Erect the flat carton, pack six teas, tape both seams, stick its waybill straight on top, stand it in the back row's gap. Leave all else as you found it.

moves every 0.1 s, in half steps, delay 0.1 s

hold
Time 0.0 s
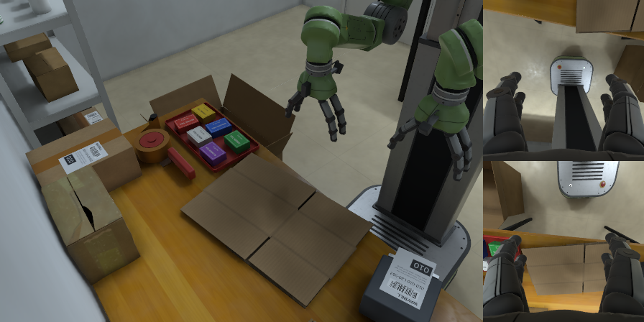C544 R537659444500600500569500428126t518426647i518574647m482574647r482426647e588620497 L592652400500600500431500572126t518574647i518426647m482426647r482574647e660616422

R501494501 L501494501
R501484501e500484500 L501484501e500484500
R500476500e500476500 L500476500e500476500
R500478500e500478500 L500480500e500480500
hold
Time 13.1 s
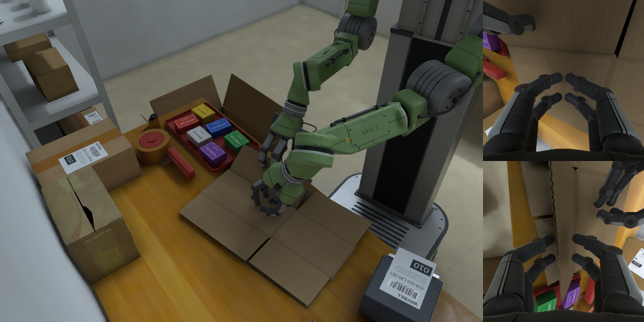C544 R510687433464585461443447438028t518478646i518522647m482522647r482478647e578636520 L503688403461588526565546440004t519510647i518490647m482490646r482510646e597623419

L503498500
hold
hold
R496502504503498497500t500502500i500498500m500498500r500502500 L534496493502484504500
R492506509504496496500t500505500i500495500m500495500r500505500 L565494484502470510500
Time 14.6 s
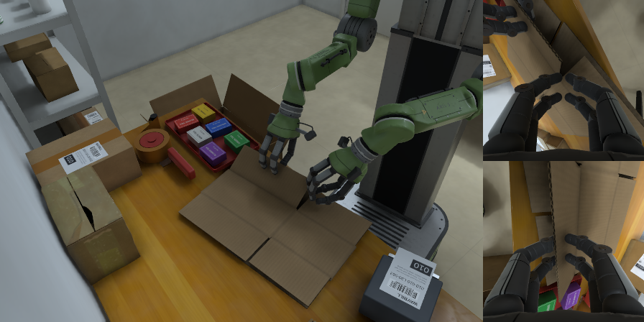C544 R509688434467587463443450435004t518490647i518510648m482510648r482490647e577636518 L536686407436577491577564499003t519510647i518490647m482490646r482510646e644635442

R493488490510500493500t500515492i500478487m500478487r500523487 L518508548505458513500
R493488490510500490500t500525485i500465476m500465476r500536476 L490512548505460513500
R491488492511500491500t500527483i500463472m500463472r500539471 L462516549503460511500
R491488492510500493500t500526484i500464474m500464474r500538473 L443518546503462511500
R496492496505500494500 L447526524503476508500
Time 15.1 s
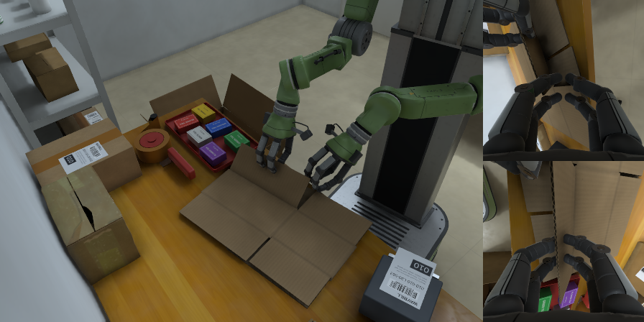C544 R507685432473592471439460431000t518492645i518506646m482506646r482492646e572635511 L534689419436571470565571528003t519510647i518490647m482491646r482510646e652635441

R504494496501500496500 L453528506m500496502
Rt500524485m500465475 L477530492
R503498503 L494522495m500496502
R504486501 Lm500497501
R506470500t500523486i500462473 L501510499m500497500r500504502
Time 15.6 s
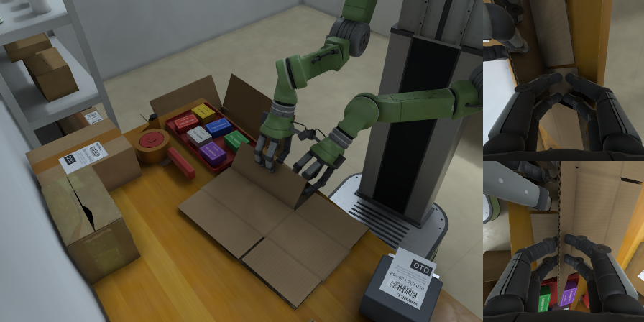C544 R506684431475593472438462431000t518494645i518508646m482506645r482492646e570635509 L527695420436569466560573533003t519509647i518490647m482490647r482506645e642637440

R507452496 Lt500501500m500499500r500506503
R511438491 Lm500501499r500507503
R519422485 L501508499500500500500r500508503
R529412478 L500508500r500509504
R539412471 L499508501t500502501r500510504
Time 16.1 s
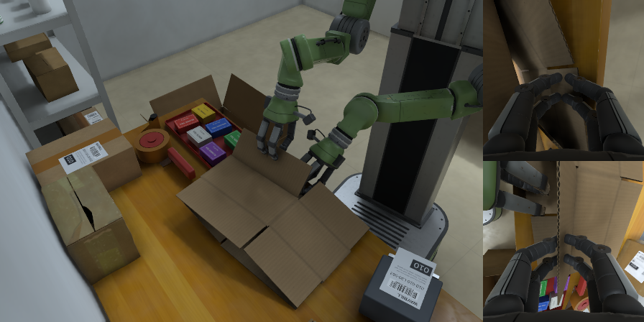C544 R509668429474592472438462431000t518494645i518507646m482506645r482492646e569632507 L527695420437569465561572533003t519509646i518490647m482489647r482505645e642638440

R546416463 L499508501r500511504
R555428456 L500508503r500511503
R562438451 L500508503r500512503
R568450446 L500510503t500502500r500512503
R573462443 L500510503r500512503
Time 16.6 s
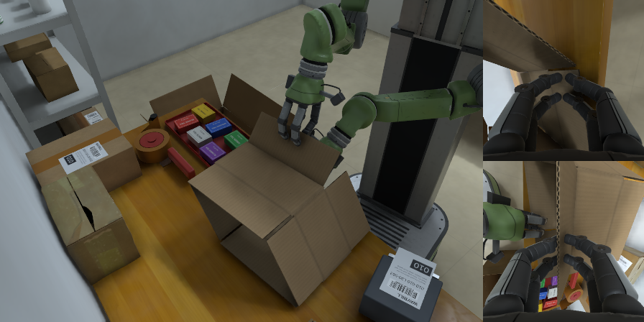C544 R523649418474592472438462431000t518494645i518507646m482506645r482492646e566625501 L526695421437569465561572532003t519510647i518490647m482490646r482507646e641638441

R577476441 L500510503r500513503
R579490440e504488455 L500510503
R577506438e508494453 L500510503r500514503
R577520438e513496454 L500510503t500501501
R576534440e514500456 L500510503
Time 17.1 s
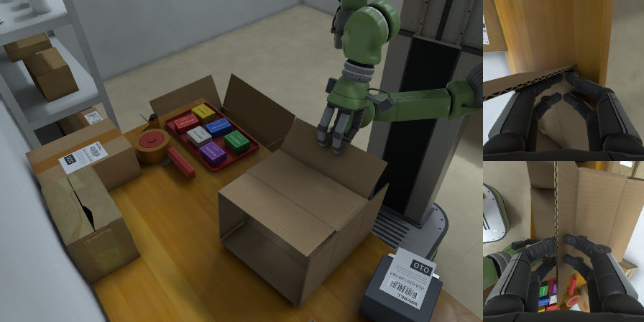C544 R543645402474592471438461432000t518493645i518508646m482506646r482492646e566620490 L525695421437569465561572532004t519511646i518491647m482490646r482508646e640638441

R570546443 Li500499500r500514504
R561554450 Lr500515504
R546552463t500525484i500463473m500465476r500539471
R507520498 Lt499500500r500515504
R464484535 Li500498500r500516504
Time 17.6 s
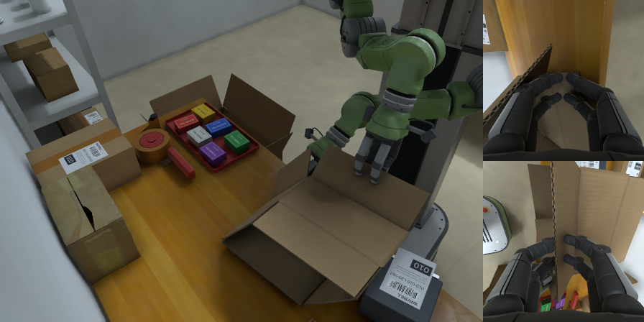C544 R559653388474592471439461432000t518492646i518507646m482506646r482492647e570621479 L525695422436569466561572533004t518511647i518491647m482490646r482508646e640638441

R433466560
R426468565 Lt500499500i500497500
R450484544 Lt501499500r500516504
R478500518 Lr500517504
Li500501500
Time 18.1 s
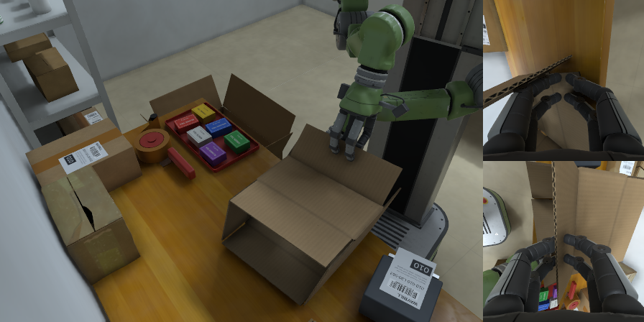C544 R546645399474592471439461431000t518492646i518507646m482506646r482492646e567620487 L525695422437569465561572532005t518510647i518489647m482490646r482509646e640638441

Lr500516504
R494506503
R490506507 L500512506r500516504 B500500503
R485506513503502497500 L495512511501502501500 B500500507
R481508518503506497500 L491512519503506500500r500516504 B500500512
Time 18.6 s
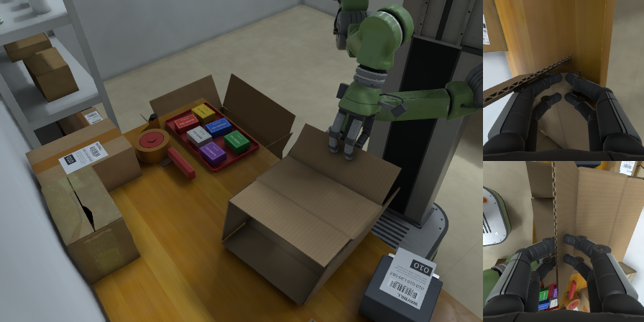C544 R546645399475592471439461431000t518493646i518507646m482506646r482492646e567620487 L525695422437569465561572532004t519510647i518490646m482490646r482510647e640638441

R477508519504506498500 L489512523503506500500 B500500516
R474508522504506498500 L487512526501506501500 B500500519
R472508523503506497500 L487514526501506501500r500515504 B500500519
R475508521501506499500 L488514522501506501500 B500500517
R479508516503504500500 L492514517503506500500 B500500514
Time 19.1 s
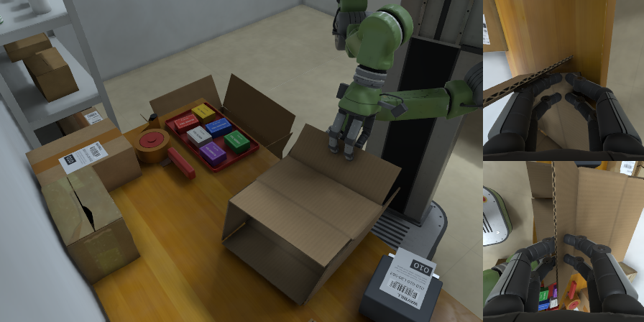C544 R546645399475592471439462431000t518492646i518507646m482506646r482492646e567620487 L525694422437569465561572533004t519510647i518490646m482490646r482510647e640638442

R486508512504502498500 L496514510r500514503 B500500509
Ri500463474m500466477r500539471 L502514504
R494506503503500497500 L504514501500500500500
Lr500514503
hold
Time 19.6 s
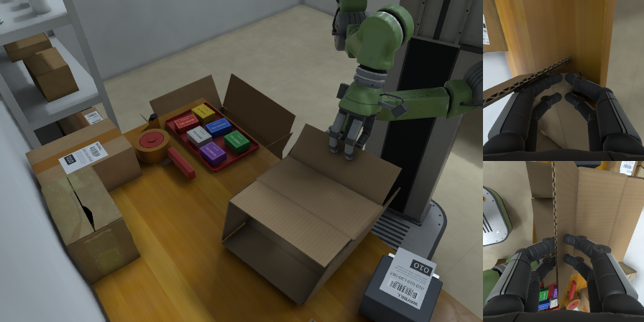C544 R546645399475592471439461431000t518493646i518507646m482506646r482492646e566620487 L525694422437569465561572532004t519510647i518490646m482490646r482510647e640638443

Lr500514503
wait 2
R471502528499500501500 L504490504t500503500i500497500m500497500r500517502
R446504551496500504500 L517482508t500509500i500491500m500492500r500523501
R455514551492498509500 L564480511501504499500t500514500i500486500m500486500r500527499
R481522537486498515500 L612484506498512496500t500517500i500483500m500483500r500522497
R502528524479500519500 L635486487495526490500t500513500i500486500m500486500
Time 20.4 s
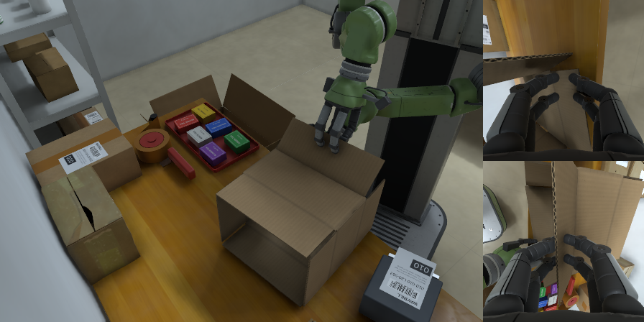C544 R539645406471590467440456433000t518492646i518507646m482506645r482492646e566623495 L530692423437570467562571532018t519518647i518483646m482483646r482528648e646638443

R509534517475500523500 L635488468492540482500r500498499
R507536513471500528500 L629492456491550478500r500491500
R505538513467498529500 L623492451489554476500r500490500
R502544513461498535500 L616490450491556475500r500493500
R500546511455500542500 L607486450491558475500
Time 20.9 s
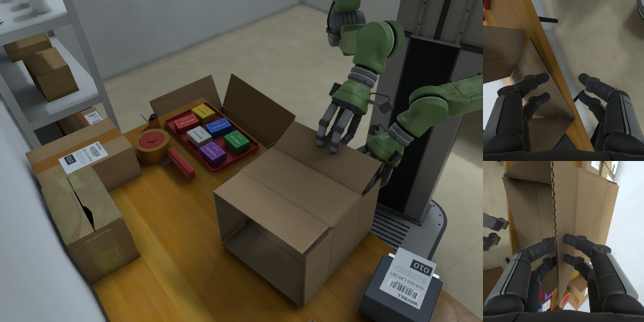C544 R540650409452569446454428449000t518493646i518507646m482507646r482492646e567631516 L564689416440578484579561502045t519531647i518470646m482470646r482534646e673629453

R499550507449500545500 L586478444489558471500
R499546501450496544500 L562470434489556465500
R497488492470494526500 L539462427487554461500
R492412482495496506500 L525458424487552458500
R477372478514500488500 L520454423487552458500
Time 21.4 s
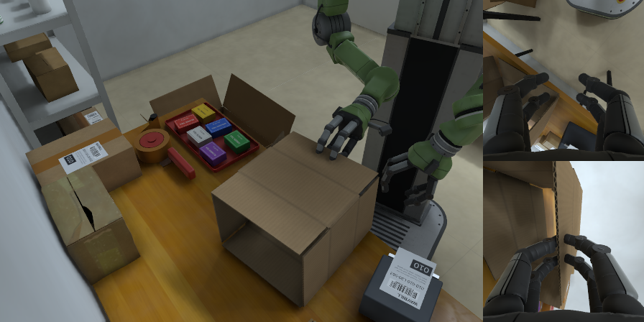C544 R540655410435523427485403483000t518494645i518507646m482507646r482494645e560636529 L584683402460592502582537456045t519531647i518469646m482470646r482530646e659628459

R464374480526498478500t500522486i500463473m500464475r500535474 L519452424487552458500
R453386480530498474500e523484467 L509448429486554465500e430520417
R447398478532496472500t500521488i500462472m500463474r500534476e525474395 L492444435487556476500
R443418471535496472500 L468440440490558493500
R440432465533496471500 L446434449495560509500
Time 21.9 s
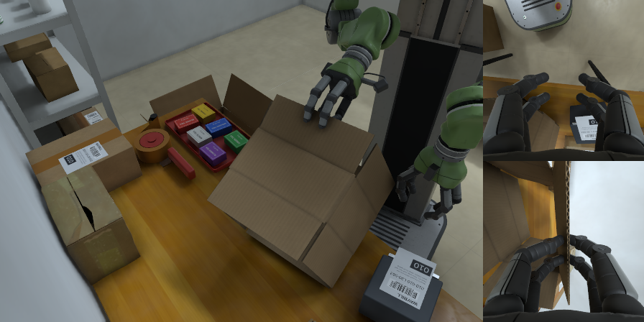C544 R530626404443549434468413463000t518495644i518508646m482508647r482495644e568630514 L588671383492600502558506419045t519531647i518469646m482470646r482530646e642629438

R435454467535496472500 L434434454496562519500
R434460468535496472500 L429430455498564523500
R432474467536496471500e438428382 L428430457498562523500
R432486464536496471500 L428430457498560523500
R429498458536496471500 L428432457498562523500
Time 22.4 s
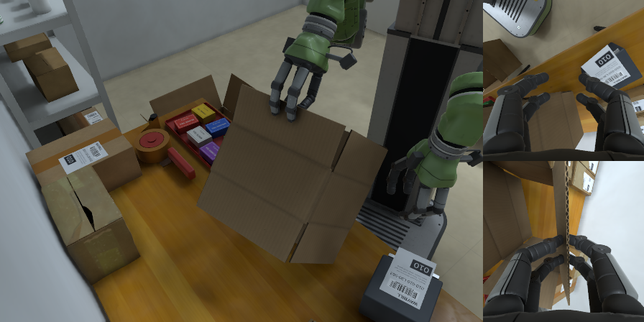C544 R513615395462580453451439438000t518495644i518507646m482508647r482495644e558614480 L571654370479598507505508400045t519531647i518469646m482470646r482530646e628621422

R432508455535496472500i500461471m500462473r500533477 L428432457499562524500
R438520452535498472500e428424407 L429432458499558524500
R443532452533498474500 L432434461499552521500
R450542453530498476500 L434438468499540516500
R460552457528498479500 L437442476499524510500
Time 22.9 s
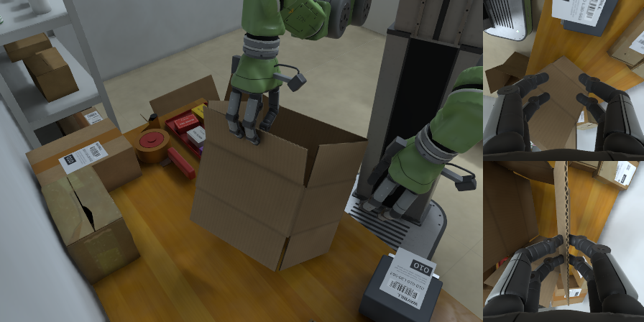C544 R495619384486597482441477422000t518495644i518507646m482508646r482495644e539592455 L551636359468592521451503413045t519531647i518469646m482470646r482530646e615607402

R469558460525500482500 L437444482497512506500
R479552472518500487500 L454458490499506504500
R494540489 L480478498
R503528500
R509520503 L504496504
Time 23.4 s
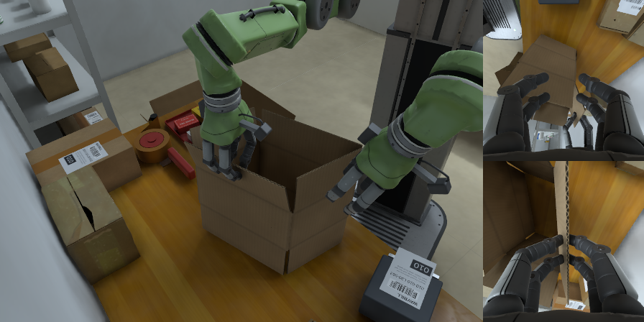C544 R487631376501600501440501420000t518495644i518507646m482508646r482495644e528580440 L537625354467591526440501420045t519531647i518469646m482470646r482530646e605596394

R506510503t500520488i500461470m500462472r500533478
hold
R501504501
hold
hold
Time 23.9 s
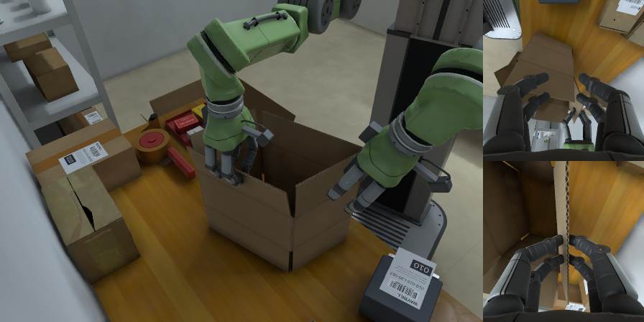C544 R488634376501600500440501420000t518495644i518507646m482508646r482495644e528582441 L537625354466591526440500420045t519531647i518469646m482470646r482530646e605596394

L501498517
L495500534
L491526538
Rt500520489m500461471r500532479 L487564529e499540518
L479568522e495536514
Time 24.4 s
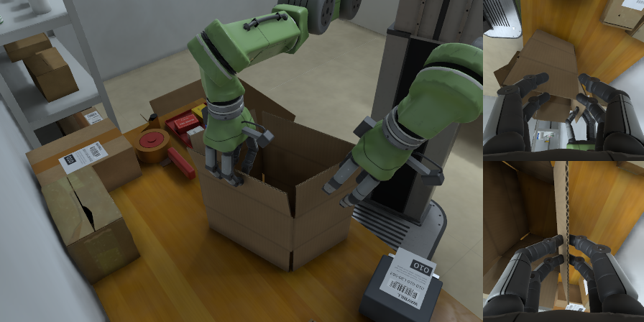C544 R488634376501600500440500420000t518495644i518507646m482508646r482495644e528582441 L536627359466591525440500420045t519531647i518469646m482470646r482530646e605599397

L471536522
L465506528
L464496529
L463498534
L459498535
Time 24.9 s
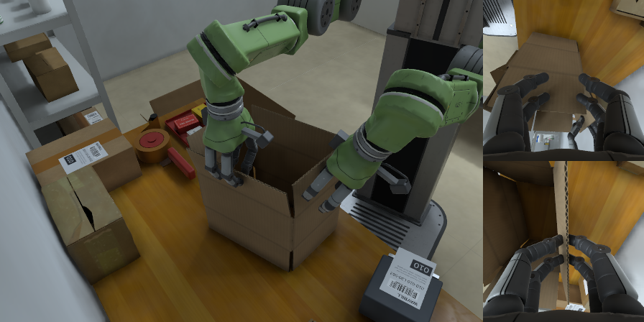C544 R488634375501600500441501420000t518495644i518507646m482508646r482495644e528583441 L528636365466591526440501420045t519531647i518469646m482469646r482530646e602604401

L461504535
L467506535
L477512536r500501501
Ri500461469m500461470r500531480 L486518541
L494524547500500500500
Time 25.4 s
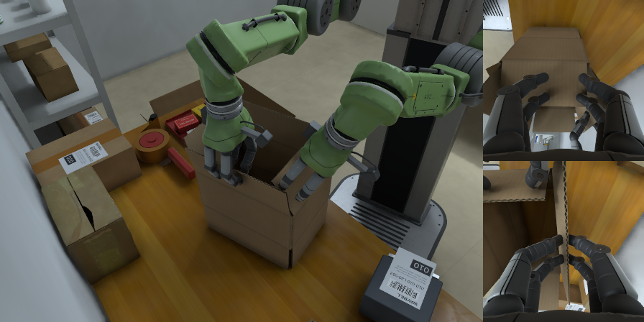C544 R487634376501600500441501419000t518494644i518507646m482508647r482495644e528583441 L519638373466591525441500420045t519531647i518469646m482469646r482531646e598604404

L499528551
L504528548r500498500
L508524541r500497500
L514522526496500493500
Rt500519489i500463471m500462472r500529482 L516526512490500482500
